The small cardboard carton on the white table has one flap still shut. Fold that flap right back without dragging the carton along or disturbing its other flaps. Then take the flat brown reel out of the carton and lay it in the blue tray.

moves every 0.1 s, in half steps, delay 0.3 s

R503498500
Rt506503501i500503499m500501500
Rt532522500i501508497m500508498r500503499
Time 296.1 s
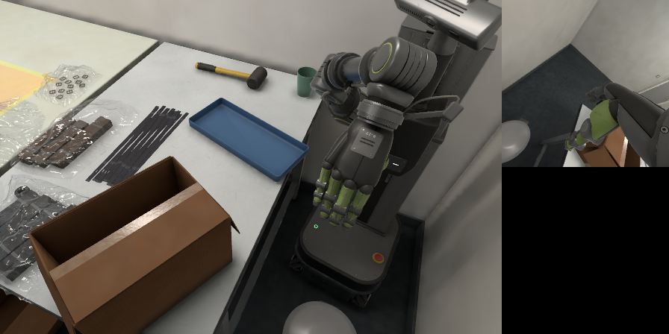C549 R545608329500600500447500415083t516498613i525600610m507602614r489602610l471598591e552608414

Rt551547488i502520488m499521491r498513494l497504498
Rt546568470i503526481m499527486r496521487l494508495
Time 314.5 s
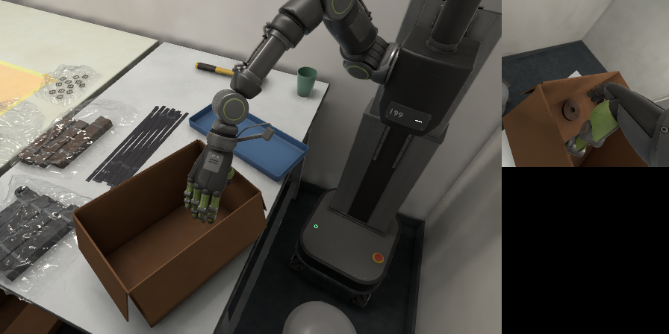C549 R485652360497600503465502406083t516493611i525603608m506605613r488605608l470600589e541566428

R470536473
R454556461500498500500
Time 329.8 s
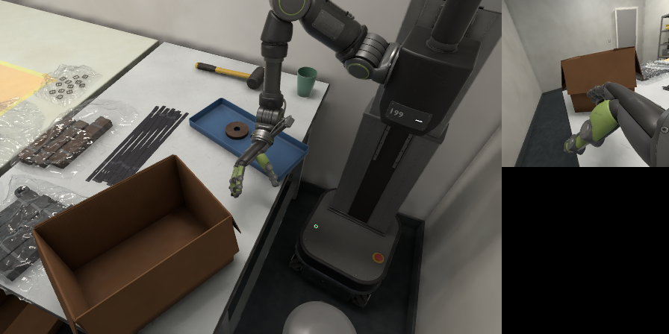C549 R508670383528555421411484458083t516495612i525604608m506605613r488605608l470600589e526581455

hold
hold
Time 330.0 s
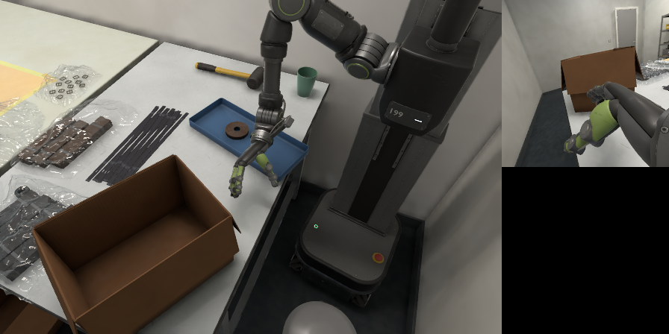C549 R508670383528555421411484458083t516495612i525604608m506605613r488605608l470600589e526581455

hold
hold
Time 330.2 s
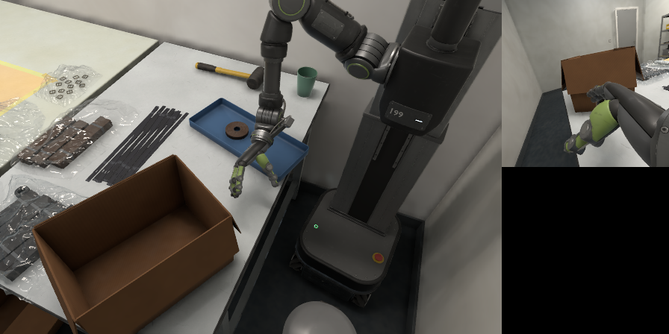C549 R508670383528555421411484458083t516495612i525604608m506605613r488605608l470600589e526581455

hold
hold
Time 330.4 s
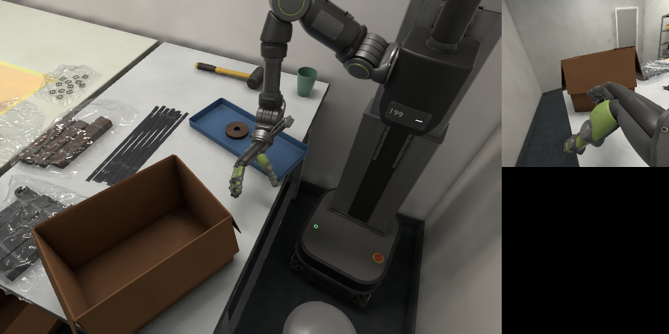C549 R508670383528555421411484458083t516495612i525604608m506605613r488605608l470600589e526581455

hold
hold
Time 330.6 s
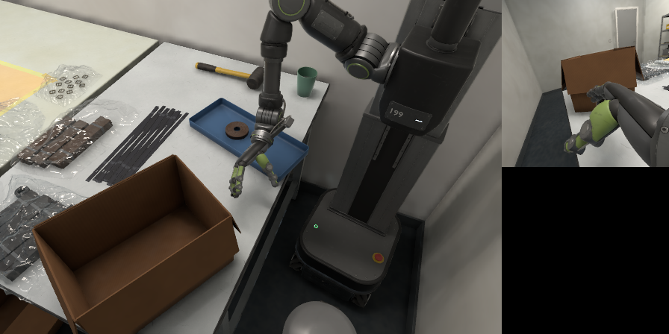C549 R508670383528555421411484458083t516495612i525604608m506605613r488605608l470600589e526581455

done
